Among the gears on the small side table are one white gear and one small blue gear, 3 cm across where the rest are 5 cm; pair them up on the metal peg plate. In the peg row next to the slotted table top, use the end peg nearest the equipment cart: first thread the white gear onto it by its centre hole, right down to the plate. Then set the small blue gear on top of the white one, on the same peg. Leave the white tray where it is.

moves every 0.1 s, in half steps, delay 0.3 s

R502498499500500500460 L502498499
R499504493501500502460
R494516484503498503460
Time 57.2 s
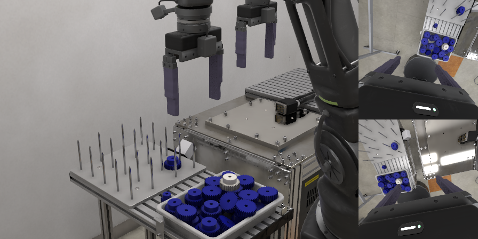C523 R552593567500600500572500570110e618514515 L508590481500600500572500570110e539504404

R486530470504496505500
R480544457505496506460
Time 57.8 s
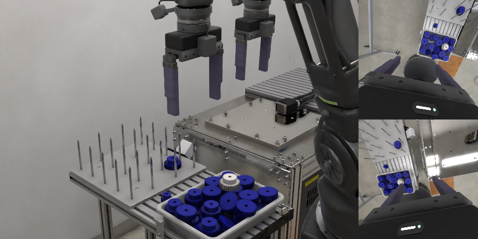C523 R548601560496600503570500571086e620512513 L508590481500600500572500570110e539505404

R472568438506494508500
R472568438506494508500
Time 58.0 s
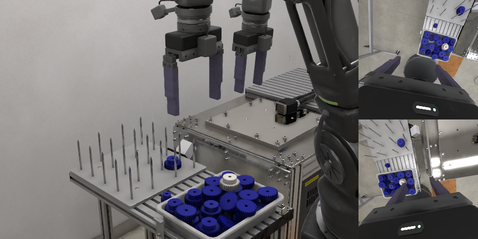C523 R544610552493600506568500574063e619511511 L508590481500600500572500570110e539505404

R472568440506496508500
R473570442506496508500
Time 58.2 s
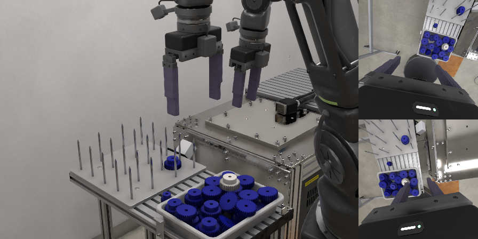C523 R541618545490599508566500575054e617511510 L508590481500600500572500570110e539505404

R477570447505494506500
R480568454504496505500
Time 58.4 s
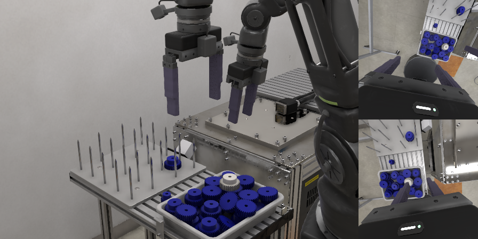C523 R537626538487599511565500576054e613512509 L508590481500600500572500570110e539505404

R485562466504498505500
R491552476
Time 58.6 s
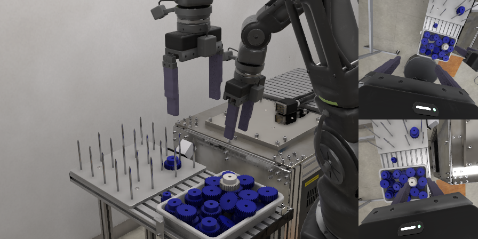C523 R534634532485598512563500578054e608513508 L508590481500600500572500570110e539505404

R496540485
R498528494
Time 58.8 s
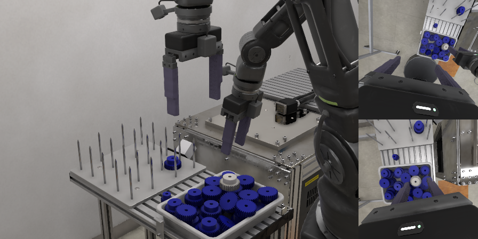C523 R532641528484598514563500578054e603515506 L508590481500600500572500570110e539505404

R499516496
hold
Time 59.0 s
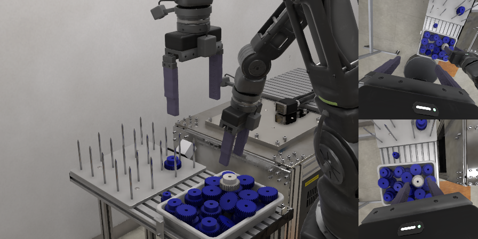C523 R532646527483598514563500578054e599517505 L508590481500600500572500570110e539504404

hold
hold
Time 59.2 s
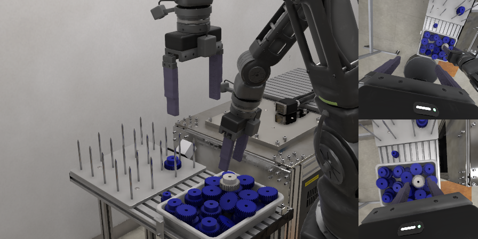C523 R531648526483598514563500578054e598518505 L508590481500600500572500570110e539504404

hold
hold
R503496500
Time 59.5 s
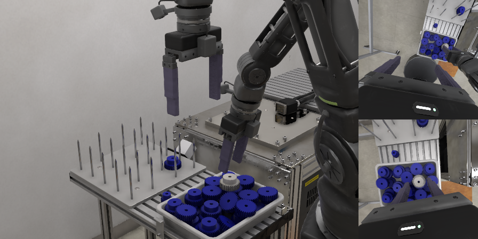C523 R532649526483598514562500578054e597518505 L508590481500600500572500570110e539504404

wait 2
R502500499
R502510499
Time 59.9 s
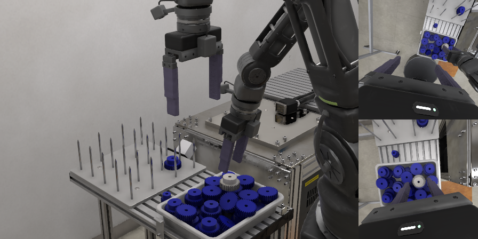C523 R532648526483598514563500578054e598518505 L508590481500600500572500570110e539505404

R502522499
R502528499
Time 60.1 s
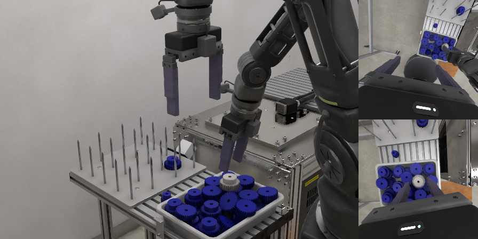C523 R532648526483598514563500578054e598518505 L508590481500600500572500570110e539505404

R500528500
R502524499
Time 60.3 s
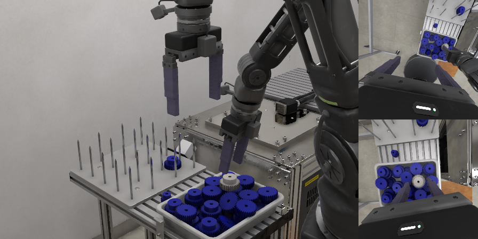C523 R532650526483598514563500578054e597518505 L508590481500600500572500570110e539504404

R502520499
R503514500
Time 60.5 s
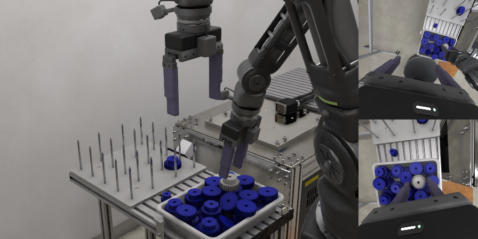C523 R532653526483598514562500578054e595520505 L508590481500600500572500570110e539505404

R501508502
R502504499
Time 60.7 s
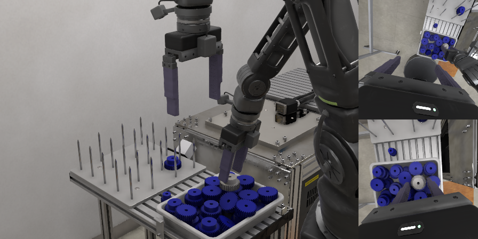C523 R532657526483598514562500578054e592522505 L508590481500600500572500570110e539504404

hold
hold
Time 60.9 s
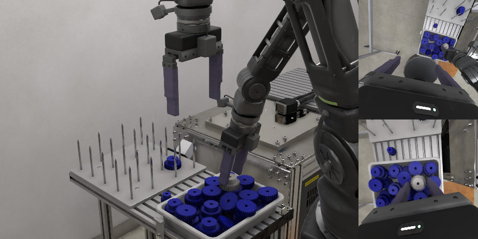C523 R532657526483598514562500578054e592522505 L508590481500600500572500570110e539505404

R503500500500500500472
hold
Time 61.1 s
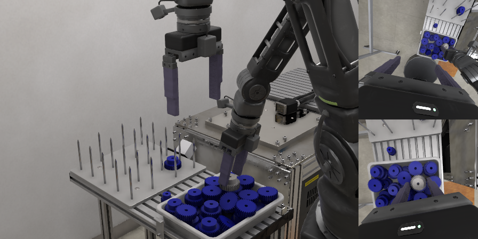C523 R532658526483598514562500578054e591523505 L508590481500600500572500570110e539504404

hold
hold
hold
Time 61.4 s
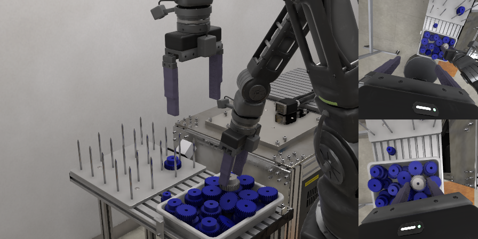C523 R532658526483598514562500578051e591523505 L508590481500600500572500570110e539505404

hold
hold
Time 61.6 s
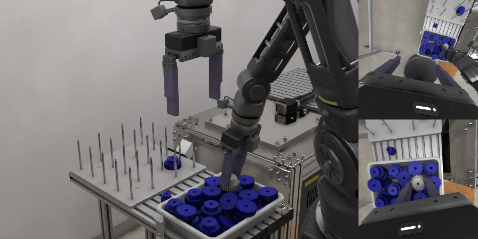C523 R532658526483598514562500578035e591523505 L508590481500600500572500570110e539504404

hold
R502484499
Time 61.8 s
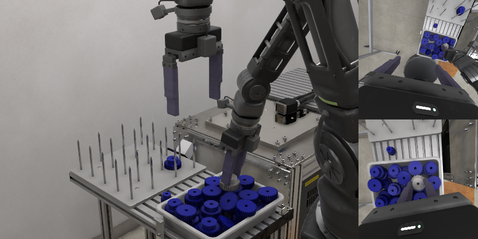C523 R532658526483598514562500578034e591523505 L508590481500600500572500570110e539505404

R500468500
R496452508
R491442523
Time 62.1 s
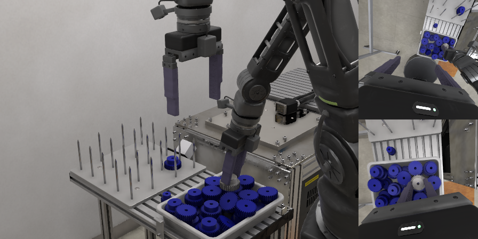C523 R532657526483598514563500578034e592522505 L508590481500600500572500570110e539505404

R480444551
R469458575
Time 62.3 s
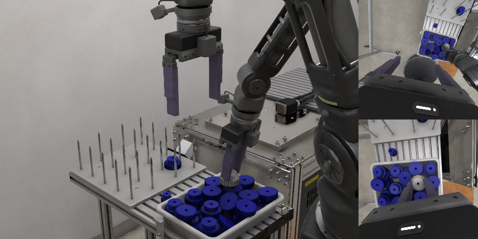C523 R531652527483598514562500578034e595520506 L508590481500600500572500570110e539505404

R462474589
R458484594
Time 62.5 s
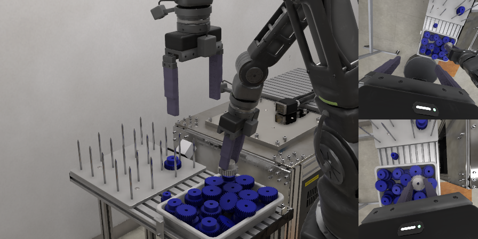C523 R529646532483598514562500578034e599519508 L508590481500600500572500570110e539504404

R458490597
R461492594
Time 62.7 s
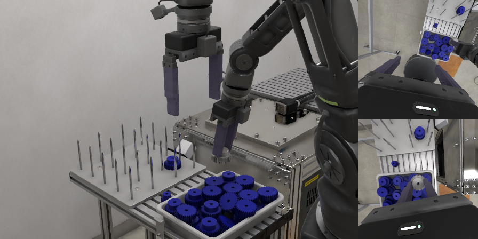C523 R525643542484598513562500578034e598522513 L508590481500600500572500570110e539505404

R463494587
R466496578
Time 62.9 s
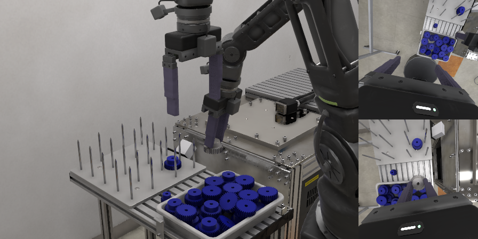C523 R521642550484598513562500578034e597525516 L508590481500600500572500570110e539505404

R473500564
R480504551
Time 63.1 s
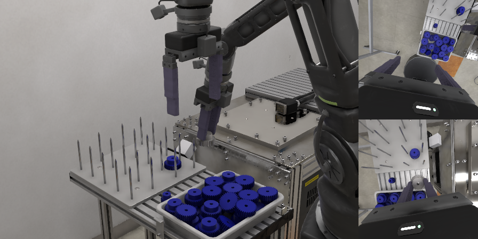C523 R517641560484598513562500578034e595530520 L508590481500600500572500570110e540504404

R484506537
R491506523
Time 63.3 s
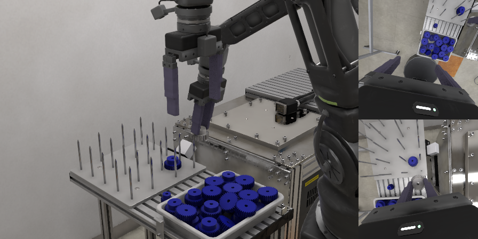C523 R513641569484598513562500578034e593536523 L508590481500600500572500570110e540504404

R496502511
hold
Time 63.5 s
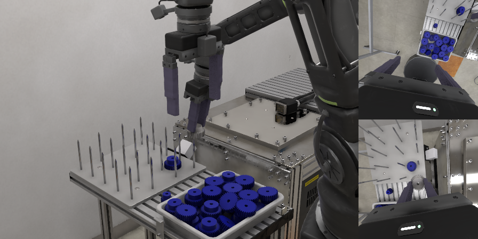C523 R511642574483598513562500578034e591541525 L508590481500600500572500570110e540504404

hold
hold
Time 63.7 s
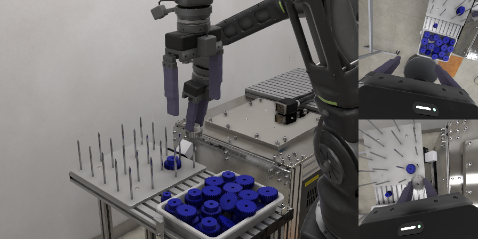C523 R510643576483598514562500578034e589544526 L508590481500600500572500570110e540504404

R500504500
R498512501
R500514500
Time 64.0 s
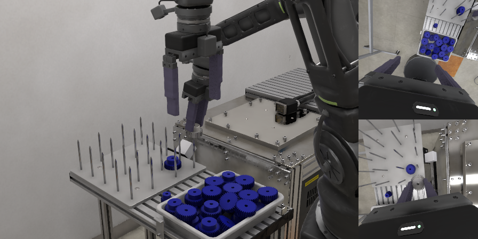C523 R510643576483598514562500578034e589545526 L508590481500600500572500570110e540504404

R502514499
R502516499
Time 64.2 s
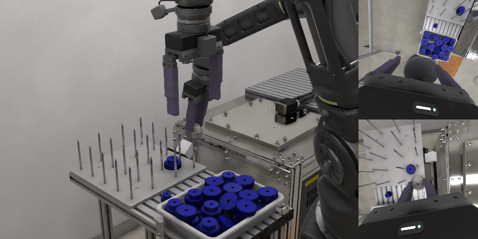C523 R510644576483598514562500578034e589546527 L508590481500600500572500570110e540504404

R500518500
R503522500
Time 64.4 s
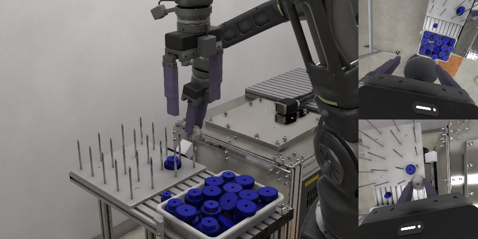C523 R510646576483598514562500578034e589547527 L508590481500600500572500570110e540504404

R502530499
R502544499
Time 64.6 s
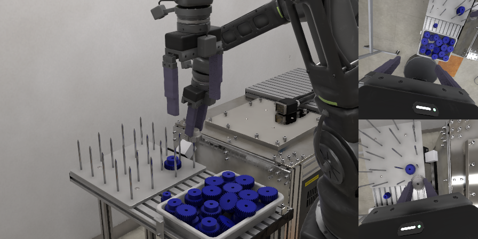C523 R510648576483598514562500578034e588548527 L508590481500600500572500570110e540504404

R500554500
R500556500
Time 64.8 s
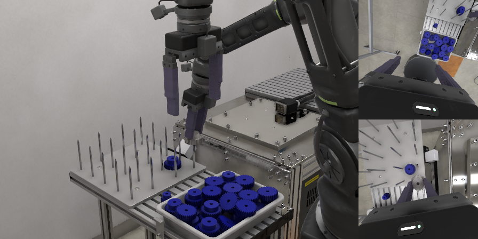C523 R510651576483598514562500578034e587550527 L508590481500600500572500570110e540504404

R500552500
R500544500
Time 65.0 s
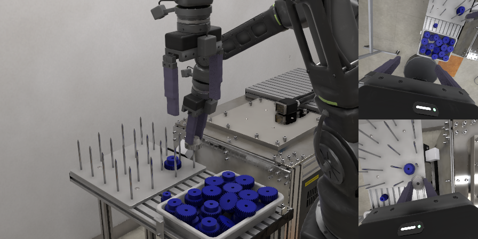C523 R510657576483598514562500578034e586553528 L508590481500600500572500570110e540504404

R500536500
R500524500
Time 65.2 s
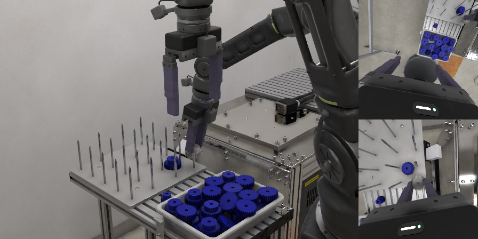C523 R510663576483598514562500578034e585557528 L508590481500600500572500570110e540504404

R500514500
R500506500
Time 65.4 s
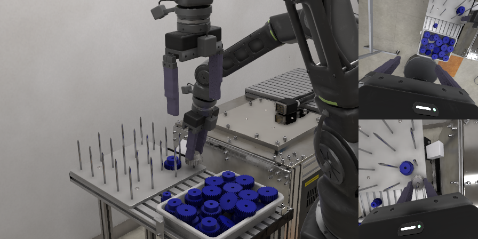C523 R510668576483598514562500578034e584560529 L508590481500600500572500570110e540504404

hold
hold
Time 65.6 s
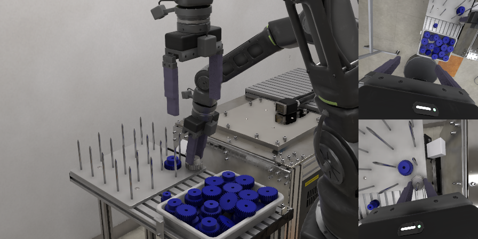C523 R510670576483598514562500578034e584561529 L508590481500600500572500570110e540504404

R502498499
hold
